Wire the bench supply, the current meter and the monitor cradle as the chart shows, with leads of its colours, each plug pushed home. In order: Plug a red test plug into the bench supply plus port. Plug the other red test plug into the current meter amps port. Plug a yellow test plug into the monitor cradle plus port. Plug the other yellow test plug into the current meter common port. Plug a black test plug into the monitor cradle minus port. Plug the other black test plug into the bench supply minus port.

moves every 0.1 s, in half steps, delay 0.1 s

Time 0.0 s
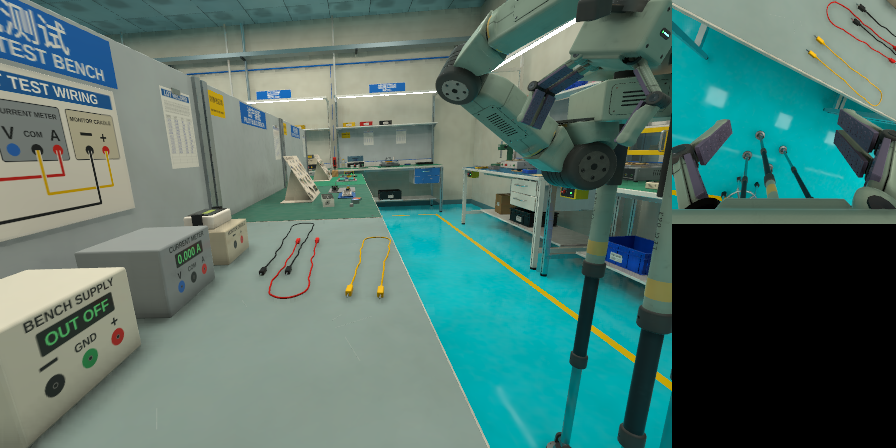C512 R581491363467593515469475592120e573455437

hold
B501501500
B502505500
B503511500
B505517500
B507522500
B509526501
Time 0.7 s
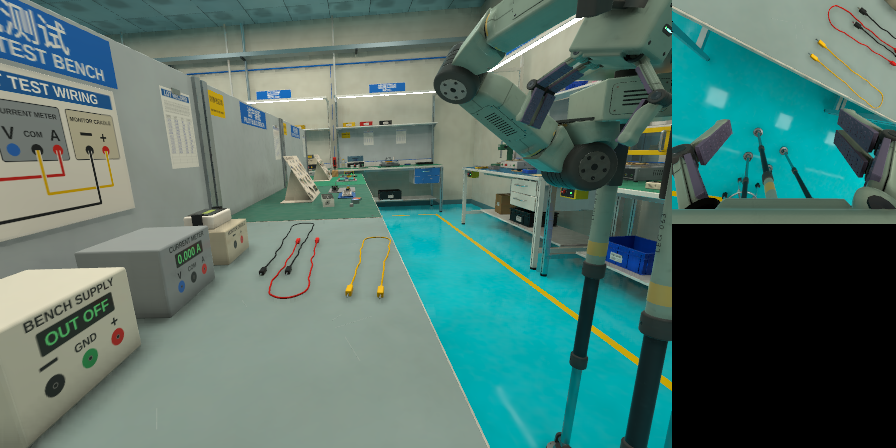C512 R578491359467593515469475592120e569455432

B511531501
B512535500
B513538500
B514540500
B514541501
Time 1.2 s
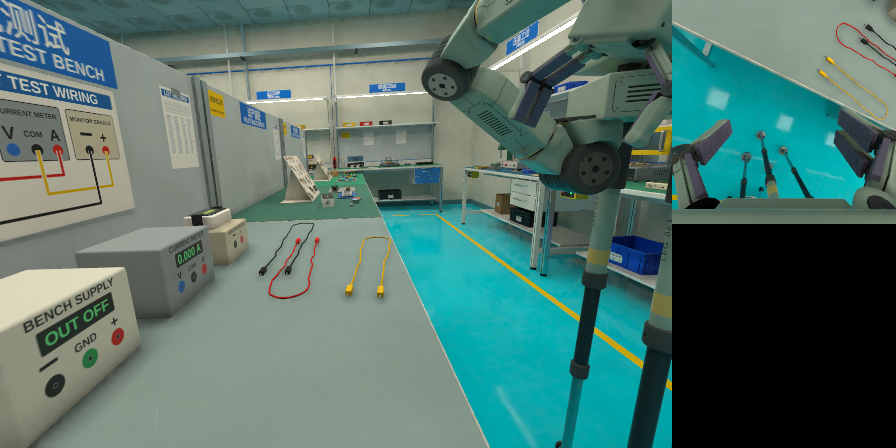C512 R566491343467593515469475592120e557455416

B514541501
B514543501
B515543500
B514542500
B514540500
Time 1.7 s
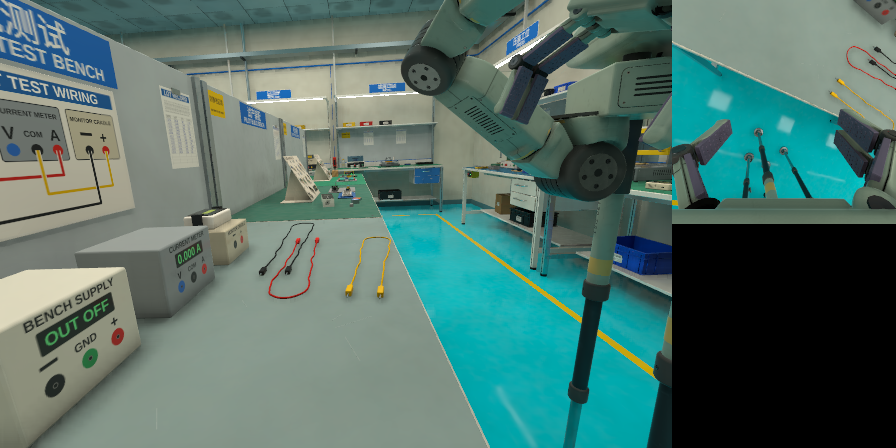C512 R552491324467593515469474592120e542455396

B512537501
B512534501
B510530500
B509526500
B507521500
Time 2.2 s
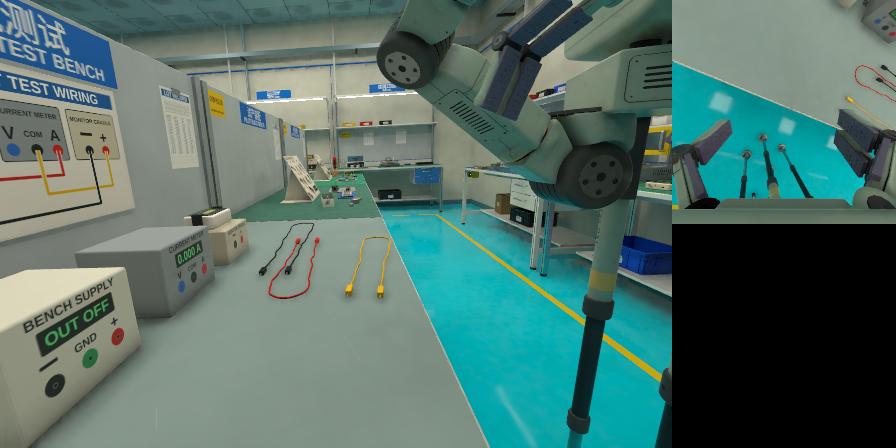C512 R540491308467593515469475592120e531455381

B505516500
B503510500
B502505500
hold
hold
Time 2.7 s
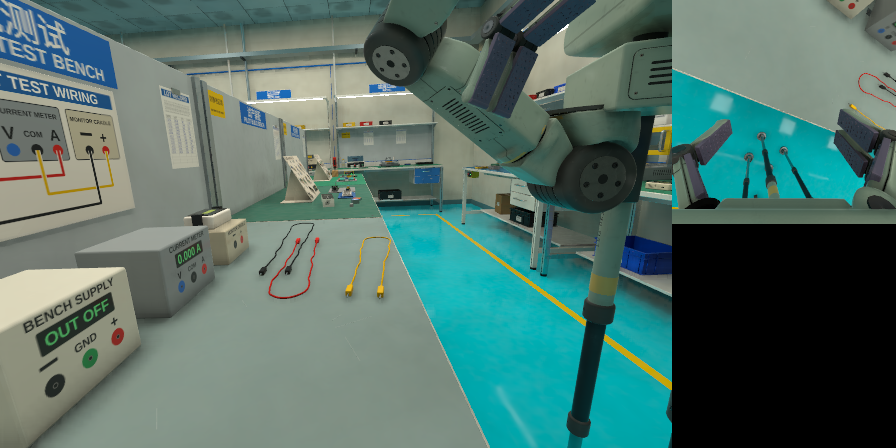C512 R536491303467593515469474592120e528455377

hold
hold
hold
hold
R497500501
R492502502499502502500
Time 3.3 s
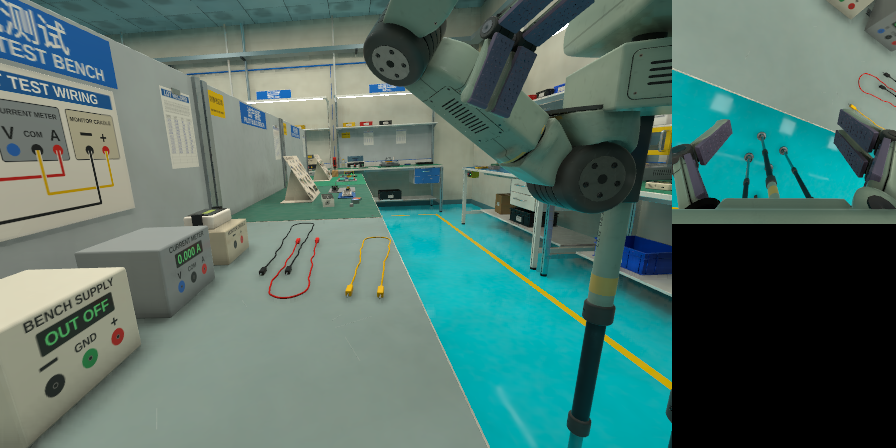C512 R536491303467593515469475592120e528455377

R486506504498504504500
R481510506497506505500
R473512508497508505500e500500518
R465514511496510507500e499498522
R459514514495512509500e498500526
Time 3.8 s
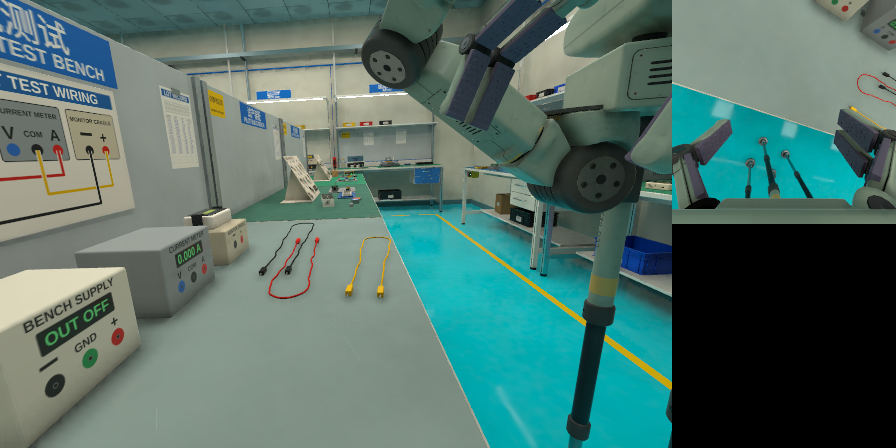C512 R529494305463592515476476594120e527456381

R454518519494514511500e498504530
R447520524493516512500e497504535
R442522528493516514500e499504540
R437524534493518514500e499504545
R432526539492518516500e502506548
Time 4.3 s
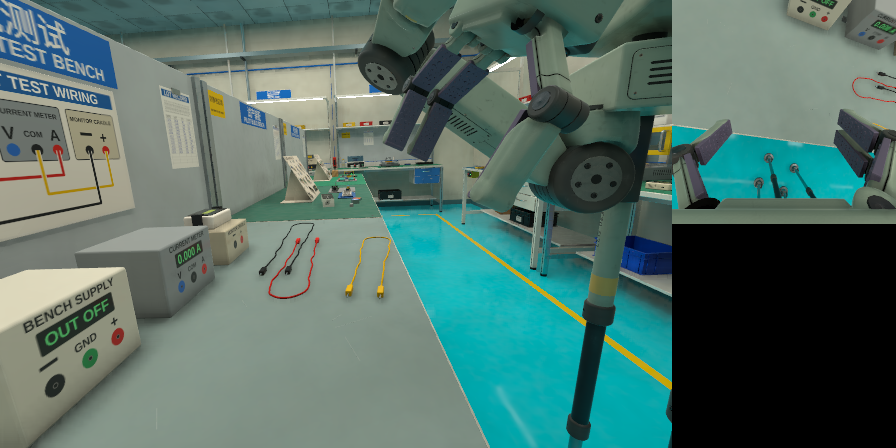C512 R515499312455588515493479598120e527457391

R428526546492518519500e504504552
R426528554492518519500e507504556
R426528558492518519500e508506558
R426530567492520519500e511506560
R427530574493520521500e516506565
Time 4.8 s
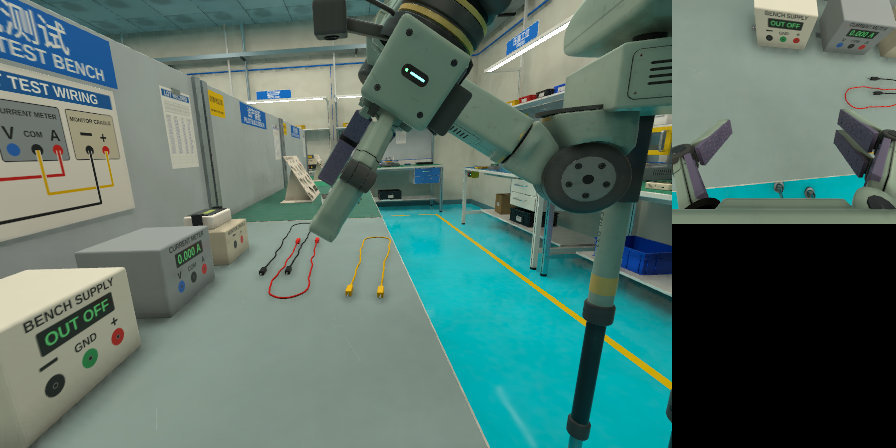C512 R495507327444581518513487598120e529458406

R429530582493518521500e521506568
R434532587493516521500e524508569
R436534595493516521500e530508572
R441536593494510520500e535508575
R448544581493496512500e540508573
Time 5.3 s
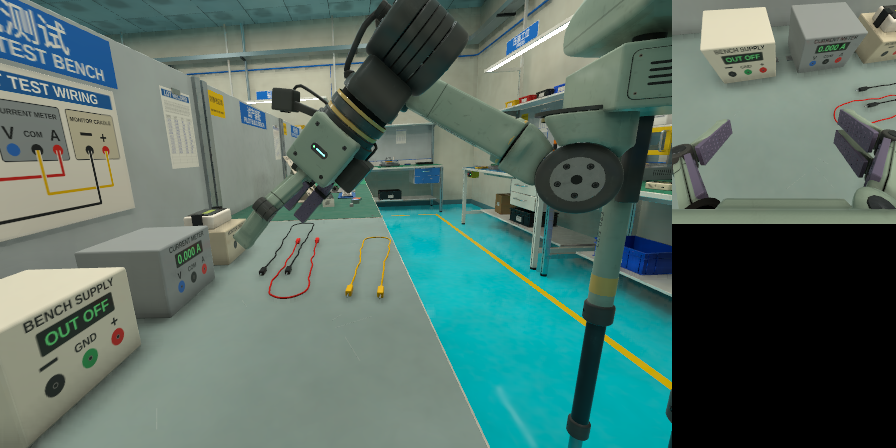C512 R477516351432570523529497596120e536461425

R457552552495478504500e542506565
R471552516496464498500e536506551
R480546491497454494500e531504539
R486538479497450494500e529504536
R492532473495446497500e530504534
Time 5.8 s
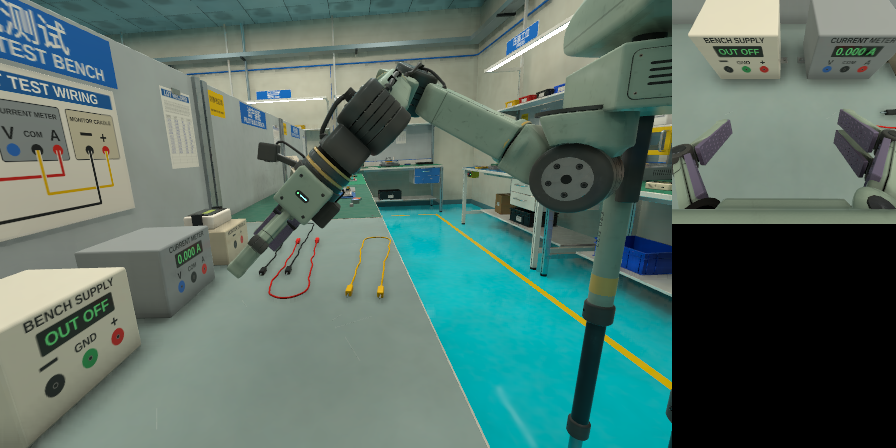C512 R469529356430571497497501600120e545462438

R497528471493444501500e531506535
R502520474493444505500e533506536
R504510480492444511500e536506535
R499496488489448517500e539506534
R489480499487454525500e540506532
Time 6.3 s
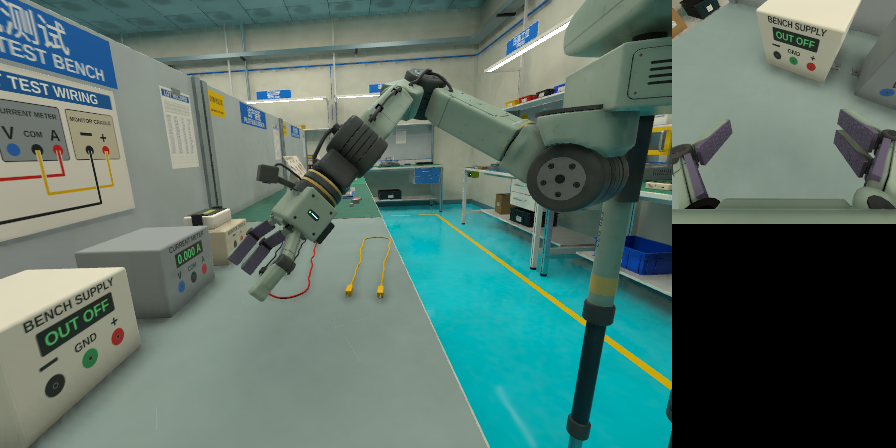C512 R469533351436565459449504586120e554463447

R481466515484462530500e544504532
R478458533483466532500e547504531
R478452545480470530500e546506533
R482450547475476518500e537510529
R487460538471484498500e523516521
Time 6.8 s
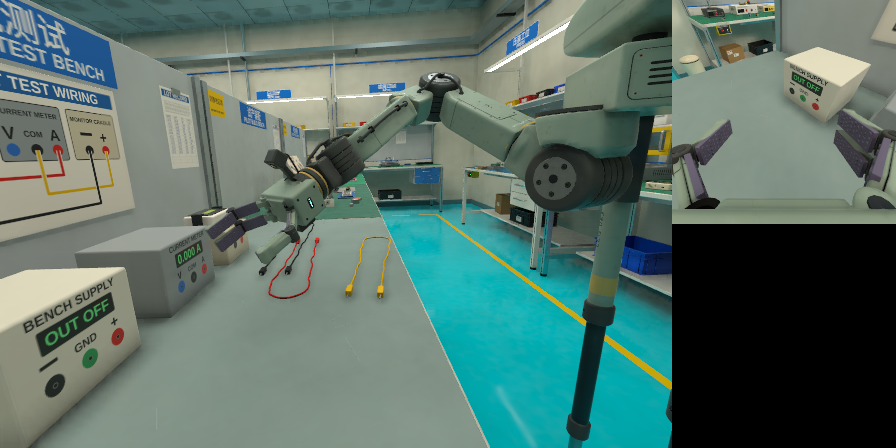C512 R464522359439540431426501567120e566464455

R484468526472492485500e507518513
R487480520475494475500e498516508
R489486521479498471500e494514506
R490496527484500467500e494516506
R491504529487500464500e493516505
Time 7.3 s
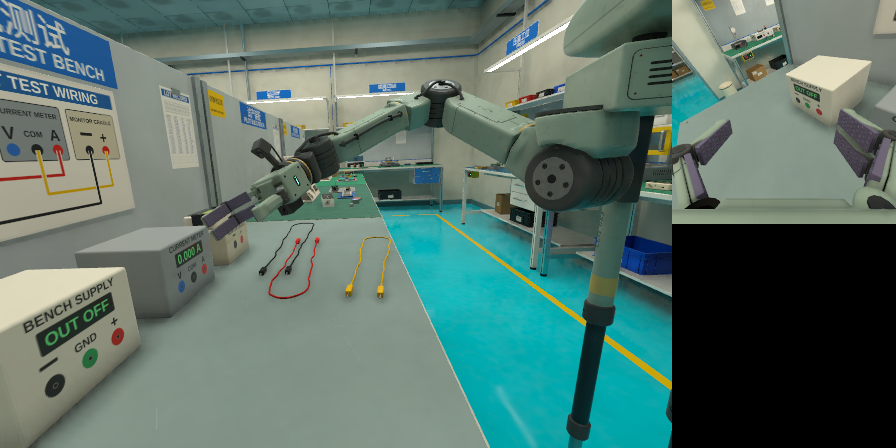C512 R461517366450536421427532560120e566468457

R492512536491502461500e493516505
R494520542495506459500e494512503
R494526549498510456500e496508503
R496532554503514456500e496510503
R497536562506516454500e496508503
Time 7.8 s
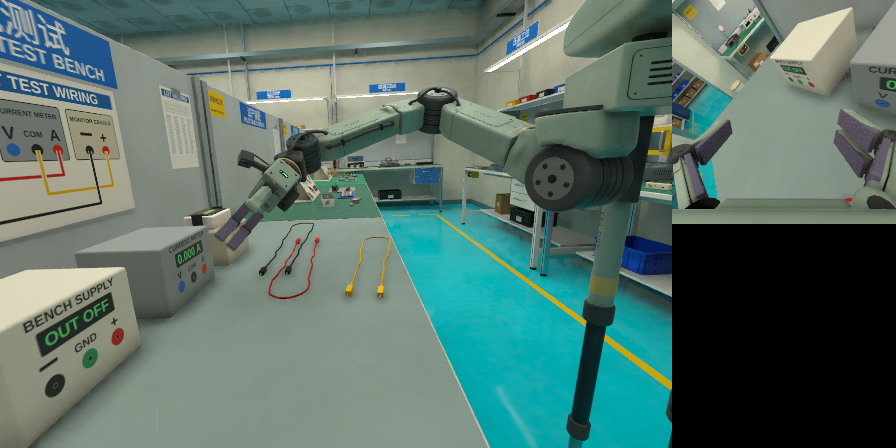C512 R459523379461549422449559563120e565471458

R497538566508520455500e494512503
R494540571510524455500e495508502
R495542579513528455500e495510502
R497540582516532457500e495510502
R499538583517536459500e496510503
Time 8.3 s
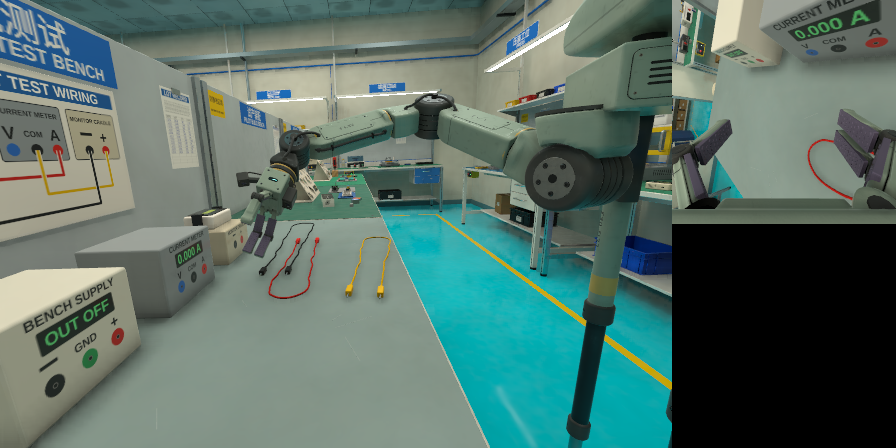C512 R459534399470570436492565575120e564475459

R499538588516538461500e495510502
R499536592518542462500e494506499
R501534591519542465500e494506499
R505528593520544467500e496506500
R506526591519546472500e497506501
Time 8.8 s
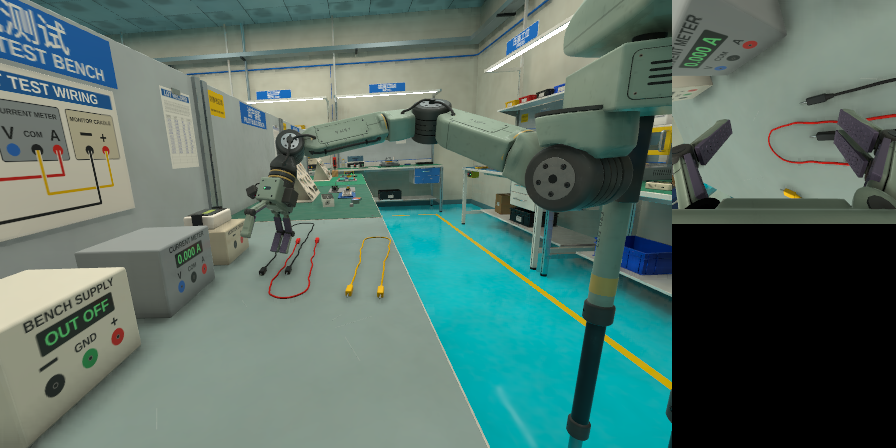C512 R459543424477588459543547577120e563477460

R507522590520546475500e497506501
R509518586519546476500e496506500
R511514587518546478500e496506500
R512512583519546481500e496506500
R513510577519544485500e497504501
